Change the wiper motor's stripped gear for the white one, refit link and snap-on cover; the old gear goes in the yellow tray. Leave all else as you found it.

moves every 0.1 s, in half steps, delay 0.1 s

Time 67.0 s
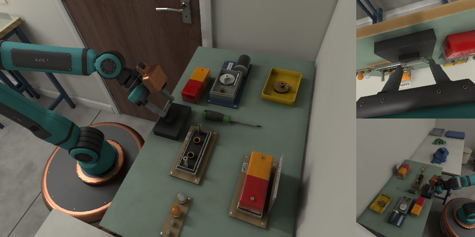C551 R470655388569566470540500592062

R623468557
R627478560
R627482560
R628486562
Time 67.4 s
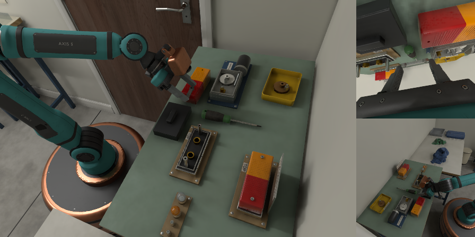C551 R491650397568567470540500591062

R624492559
R619500557
R600512548
R572524534
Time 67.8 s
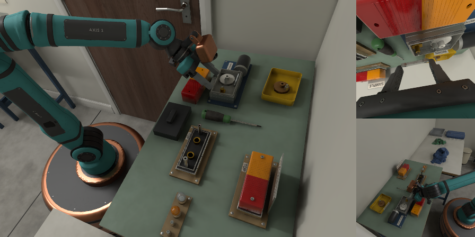C551 R514650408568567470540500591062

R542526521
R517516510
hold
hold
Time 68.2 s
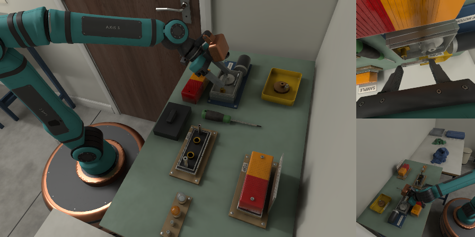C551 R519653411569566470540500592062

hold
R500508500500498500500
R500518500499496498500
R498524501
R497524499
